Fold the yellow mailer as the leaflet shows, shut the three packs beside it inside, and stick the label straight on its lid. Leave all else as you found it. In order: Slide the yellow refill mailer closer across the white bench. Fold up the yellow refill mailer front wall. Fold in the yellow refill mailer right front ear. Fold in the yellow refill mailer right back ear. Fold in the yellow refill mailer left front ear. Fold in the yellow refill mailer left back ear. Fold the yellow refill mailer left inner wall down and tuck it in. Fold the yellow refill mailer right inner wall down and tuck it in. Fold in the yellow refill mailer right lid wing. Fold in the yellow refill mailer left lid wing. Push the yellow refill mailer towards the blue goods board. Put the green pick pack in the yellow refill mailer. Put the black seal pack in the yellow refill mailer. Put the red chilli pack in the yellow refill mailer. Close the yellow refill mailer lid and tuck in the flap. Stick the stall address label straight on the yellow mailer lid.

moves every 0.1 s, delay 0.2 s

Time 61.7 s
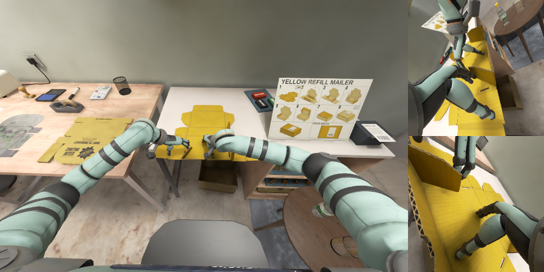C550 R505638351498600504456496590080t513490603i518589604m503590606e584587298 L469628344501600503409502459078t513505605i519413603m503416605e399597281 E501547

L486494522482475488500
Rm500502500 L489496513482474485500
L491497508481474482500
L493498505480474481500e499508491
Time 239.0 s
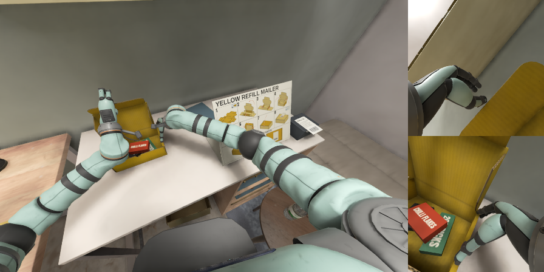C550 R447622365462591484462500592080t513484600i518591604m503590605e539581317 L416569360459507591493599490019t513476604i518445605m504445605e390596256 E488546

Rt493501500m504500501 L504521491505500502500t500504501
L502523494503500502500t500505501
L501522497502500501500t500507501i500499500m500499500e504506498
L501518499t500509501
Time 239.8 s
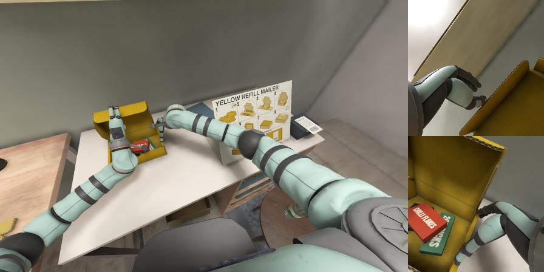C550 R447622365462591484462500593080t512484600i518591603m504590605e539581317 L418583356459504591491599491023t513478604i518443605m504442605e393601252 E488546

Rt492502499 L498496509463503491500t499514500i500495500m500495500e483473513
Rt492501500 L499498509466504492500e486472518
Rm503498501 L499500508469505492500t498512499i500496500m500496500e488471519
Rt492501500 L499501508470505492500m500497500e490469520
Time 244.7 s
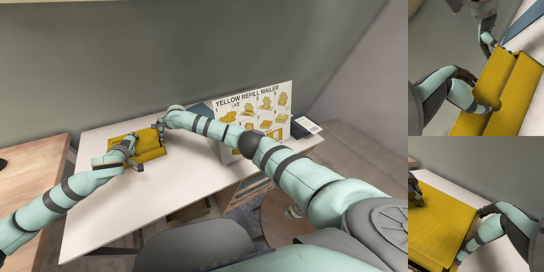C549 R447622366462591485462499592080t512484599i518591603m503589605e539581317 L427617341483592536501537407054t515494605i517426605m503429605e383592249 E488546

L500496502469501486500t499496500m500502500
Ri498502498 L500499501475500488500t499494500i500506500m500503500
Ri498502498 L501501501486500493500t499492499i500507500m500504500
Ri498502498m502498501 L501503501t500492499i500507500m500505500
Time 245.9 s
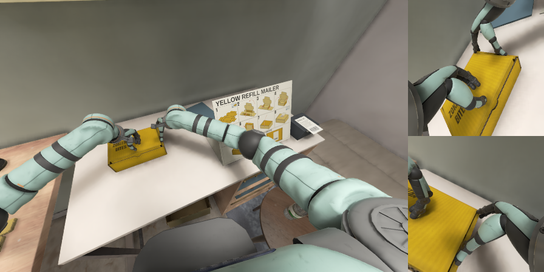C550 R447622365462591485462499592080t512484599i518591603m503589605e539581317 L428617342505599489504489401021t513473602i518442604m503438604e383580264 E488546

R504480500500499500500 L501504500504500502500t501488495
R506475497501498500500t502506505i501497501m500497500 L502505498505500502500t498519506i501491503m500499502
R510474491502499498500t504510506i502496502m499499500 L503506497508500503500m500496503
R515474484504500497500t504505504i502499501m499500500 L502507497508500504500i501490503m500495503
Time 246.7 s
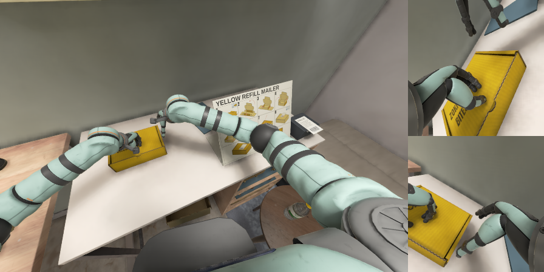C550 R455605358467594491460495592080t513494605i518585606m504587606e549578320 L428621342498600503504503400018t512475603i518445605m503444605e384585259 E488546

R525461483507499495500t500501499i500498499m500496500 L501503500t501504501m500496501
R527456489508498495500i500497500m500496500 Lt501505501
R530450494508498495500t500503500i500497500m500496500 Lt501505502i500495502
R533449498507497495500t500503500i500496500m500496500
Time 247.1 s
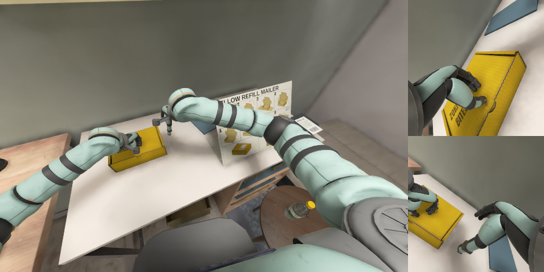C549 R466590350475597502459487590069t513499605i517580606m504582606e558572323 L428622343498600503504503400021t512476604i518443605m503443605e384585260 E488546

R536454501507497496500i500499500m500499500 Lt502505501m500497501
R539460506507497496500t500510500i500495500m500497499 Lt502505501
R545466512506498495500t500501500i500498500m500497500 Lt502506501m500499501
R550472516506498496500t500503500i500497500m500495500 Lm500500501
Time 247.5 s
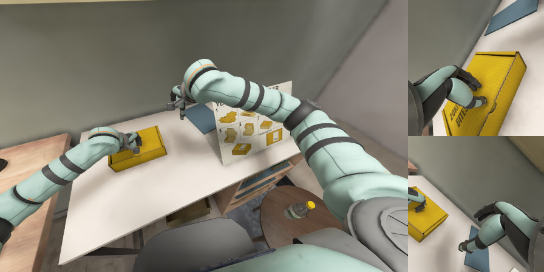C549 R481570349480597513455479587063t513502605i517577606m504578606e569559326 L428621343498600503504503400023t512478605i518443606m503441606e384585260 E488546

R554477518505498497500t500499500i500501500m500499500
R556483519504499498500t500508500i500496500m500498500 Li500495500
R555491517504500499500t500501500i500498500m500497500 Lm500501500
R555497515504500500500t500502500i500497500m500495500e543508472
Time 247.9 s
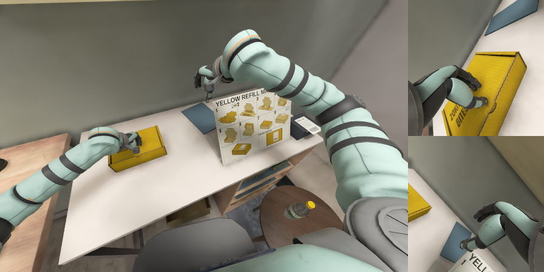C549 R503559357485597521451474583056t513505605i517574606m504575605e587552321 L428621343498600503504504400025t513479605i518443606m503441606e384585260 E488546

R556502512503500501500t500502500m500498500e542510467 Lt502503500
R557505510503500501500t500510499i500494500m500497500e542507462 Lt502502500i501499500
R558506508503500501500t500501500i500498500e537503460 Li501500500
R558507507503501501500t500501500i500496500m500496500e533503459 Lt502501500i501501500
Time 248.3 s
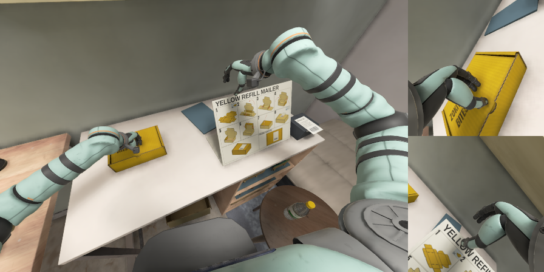C550 R528558363483595526451469581049t513509605i517571606m504571605e606554308 L428621343498600503504503400027t513480605i518439606m503442606e383585260 E488546

R557508506503501501500t500504499i500497499e528503459 Lt501498500i500502500m500502500
R556510505502500501500t500499500i501500500m500499500 Lt501492499i499506499m500503499
R555510505502500501500t500499500i500499500m500499500 Lt501486497i499509498m500505498
R554512503503501501500t500498500m500498500e513514469 Lt502485496i499510497
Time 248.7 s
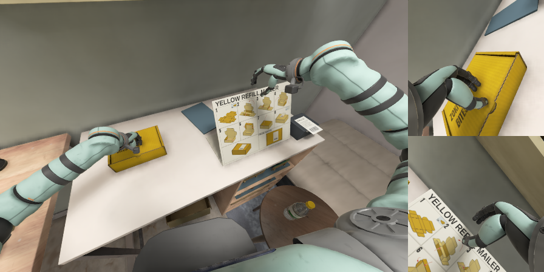C549 R553562366481593531452464580040t513514604i517566605m504567605e621556290 L428621343498600503504503400027t512480605i518440606m503442606e383585260 E488546

R554516502503502500500e509522471 Lt501500500i500499500m500498500
R554519502503503499500t500501500m499500500e505525475 Lt501506501
R554521500504503498500t500506500i500496500m500499500 Lt501508502
R554524498505504497500t500501500i500499500 Lt501508502i501496502m500497502
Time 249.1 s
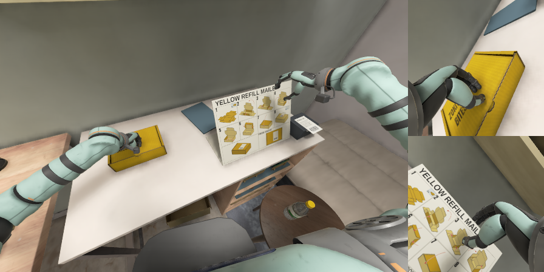C549 R577568368480591535453459578041t513513604i517566605m504566605e628561276 L428622343498600503504503400014t512473603i517447604m503445604e383585260 E488546

R554526496505505497500 Lt501508502i501495502
R553527495504505497500t500499500i500499500m500498500 Lt501509502i501495502
R551528496504505496500 Li500494501
R550530496505505496500t500503500i500497500m500497500 Lt500507501m500498501
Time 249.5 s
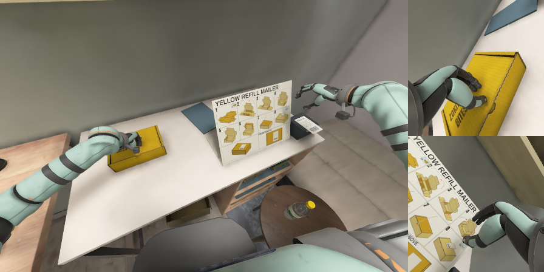C550 R602578367485589543457455578038t513514604i517565606m504565605e628573265 L428621343498600503504503400020t513477604i518445605m503444605e383585260 E488546

R549530496505506496500t500506499i500496499 Lt500507501
R547529496505506496500t500501500i500499500m500499500 Lm500497501
R544528496504505496500t500500501 Li500496501
R542526496504505496500t500499500m500499500
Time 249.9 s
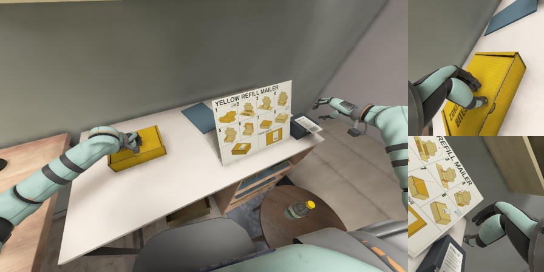C550 R625590366494586551460451577031t513518604i517561605m504562605e625583259 L428621343498600503504503400022t513478604i518443605m503443605e383585260 E488546

R540523497504504497500
R533520498503503498500 Lt500506501
R516511500 Lm500498500
R501504501500501499500
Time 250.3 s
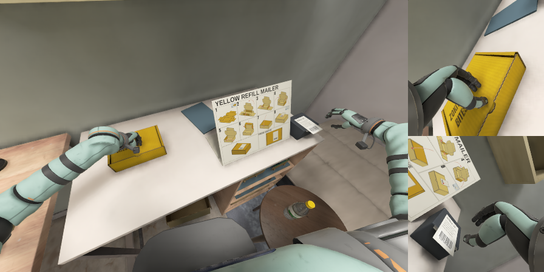C550 R645601364501582557463447576032t513517604i517562606m504562605e621589260 L428621343498600503504503400024t513479605i518443606m503443606e383585260 E488546

Li501497500
Lt500504501
Lm500501500
hold
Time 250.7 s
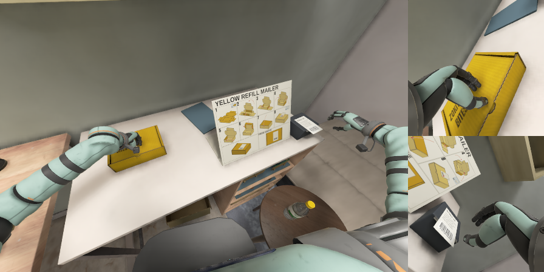C550 R647603365503581558463447576032t513517604i517562606m504561605e620590261 L428621343498600503504503400026t513480605i518442605m503441605e383585260 E488546

R498498500
R497498501 Lt499504500i500501500m500501500
hold
R498498499 Lt499503500
Li499502500
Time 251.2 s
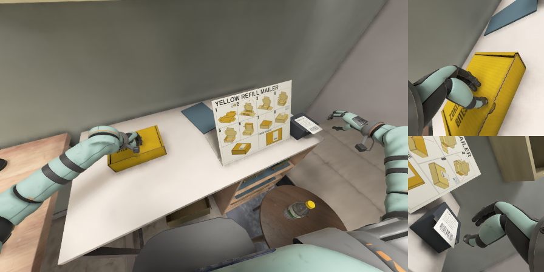C550 R647603365503582558463447576032t513517604i517562606m504561605e620591262 L428621343498600503504503400026t513480605i518440605m503442605e383585260 E488546

hold
R499506498506499503500
R501525496519499509500 Lt500501500i499503500
R501539495526500512500
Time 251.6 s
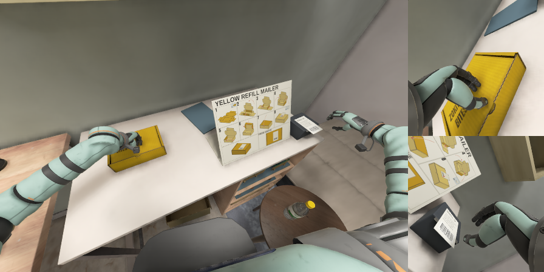C550 R647603365502581559464446576032t513517604i517562606m504561605e620591261 L428621343498600503504503400026t512480605i518441606m503443605e383585260 E488546

R500538496524500511500
R498527499517500508500t500501500i500498500m500499500 Li500504500
R496513503508501504500t500505499i500496499m500498499 Lt501500501
R494504506t500503500i500497500m500498500
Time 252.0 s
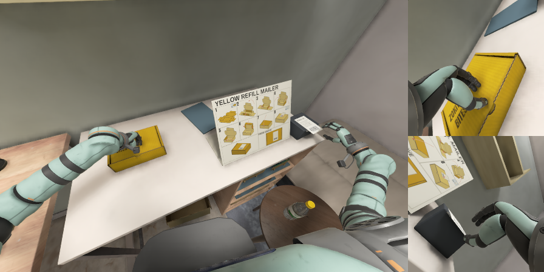C550 R647618364490556582474419552032t513517604i517562606m504561605e607603268 L428621343498600504504504400026t512481604i517442606m503443605e383585260 E488546

R493501509t500503500i500497500 Lt501498500i500504499
R493500511t500499501i500500501
R493499512t500501500i500498500
R495499509t500499500 Lt500499500
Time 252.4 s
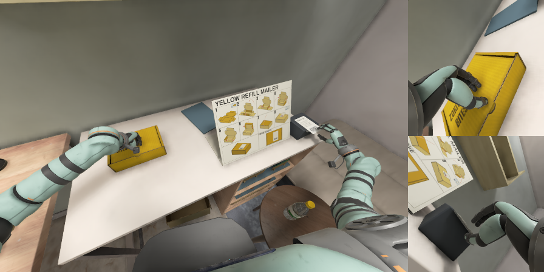C550 R645621368489552584476416549026t513520604i517558605m504559605e604603273 L428621343498600503504503400024t513479605i518444606m503443605e383585260 E488546

Rt500504500i500493500m500495500 Li500498500
hold
Rt500504500i500494500m500495500 L499499499500500500500
Rt500504500i500493499m500495500
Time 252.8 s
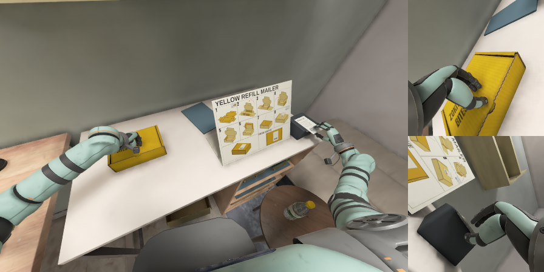C550 R644621371489553584476416549022t513521604i517555606m504557605e604602276 L428621343498600503504503400023t513479605i518445605m503443605e383585260 E488546

Rt500504500i500493500m500495500 Li500499500
Rm500495500
Rt500504500i500494500m500495500
R499498499t500504500m500495500 Lt499499500
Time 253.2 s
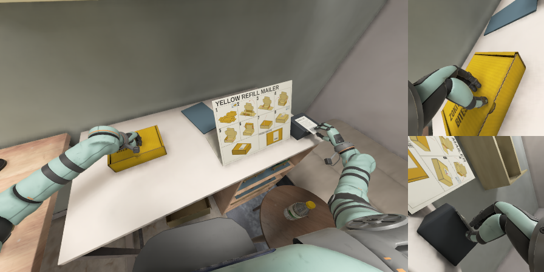C550 R644621370490553584476416549010t513526604i517547606m504551605e604602276 L428621342498600502504502400023t513479605i518443605m503443605e383585260 E488546

Rt500504500i500497499m500495500
Rm500495500
Rt500503499i500495498m500500499
Rt500506498i500494498m500500499 Lt499500499
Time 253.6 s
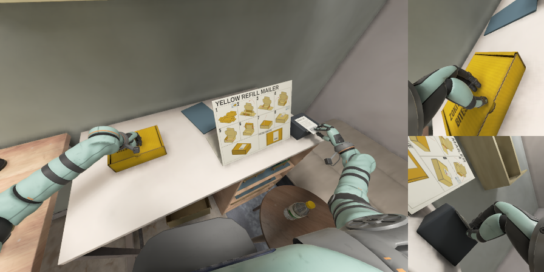C550 R644621370490553584476416549003t513529605i517544606m504545606e604602276 L428621342498600502504502400023t513478605i518443605m503443605e383585260 E488546

hold
Ri500496499
R499496499
R499491499
R499485499 Lt501500501
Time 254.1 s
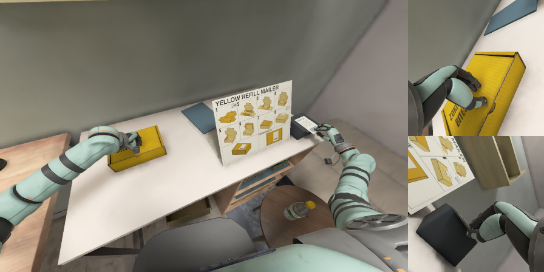C550 R644621371490552584476416549002t513529604i518543606m504544605e604602276 L428621342498600503504503400023t512478604i518443605m503443605e383585260 E488546

R499481499501500500500i499495498m500499500
R499475499
R499470500502500500500
R498465500t501503499
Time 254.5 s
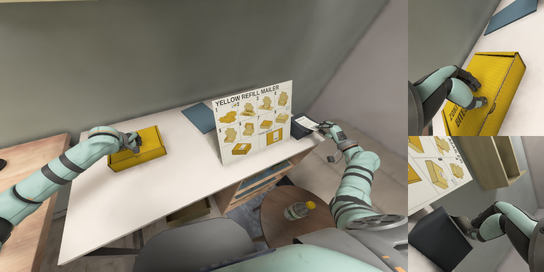C550 R644616371489552584476416549000t513532604i518541605m504544605e604603274 L428621342498600503504503400023t512478604i518443605m503443605e383585259 E488546

R498461500 Lt500501500
R498454499500497500500
R496445498499494498500i500497499
R493440496498492496500
